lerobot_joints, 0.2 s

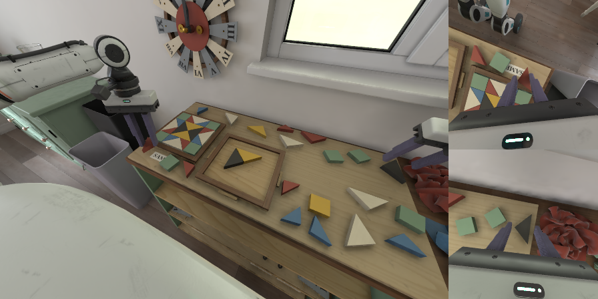R joints 97 42 -97 67 -91 73 23, 656 -323 64, 32 1 -95, 5 -100 0, 63. L joints 115 84 -107 107 100 -101 54, 356 435 74, -10 -5 -99, -51 86 1, 33. Torso joints 295. Base. Head 27 46. Camera 141 36 424, 62 31 -72, 45 -89 0
{"right_j1.pos": 97.3, "right_j2.pos": 41.9, "right_j3.pos": -97.4, "right_j4.pos": 66.9, "right_j5.pos": -91.5, "right_j6.pos": 72.6, "right_j7.pos": 23.2, "right_grip.pos": 49, "left_j1.pos": 114.8, "left_j2.pos": 83.8, "left_j3.pos": -107.1, "left_j4.pos": 107.1, "left_j5.pos": 99.9, "left_j6.pos": -100.6, "left_j7.pos": 54.3, "left_grip.pos": 26, "t1.pos": 294.8, "forward.pos": 0.0, "left.pos": 0.0, "turn_left.pos": 0.0, "pan.pos": 26.9, "tilt.pos": 46.3}

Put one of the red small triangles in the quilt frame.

{"right_j1.pos": 97.5, "right_j2.pos": 41.9, "right_j3.pos": -97.3, "right_j4.pos": 66.8, "right_j5.pos": -91.4, "right_j6.pos": 72.8, "right_j7.pos": 23.1, "right_grip.pos": 49, "left_j1.pos": 119.6, "left_j2.pos": 76.7, "left_j3.pos": -113.6, "left_j4.pos": 109.9, "left_j5.pos": 102.7, "left_j6.pos": -97.3, "left_j7.pos": 49.3, "left_grip.pos": 22, "t1.pos": 293.2, "forward.pos": 0.0, "left.pos": 0.0, "turn_left.pos": 0.0, "pan.pos": 27.0, "tilt.pos": 46.2}
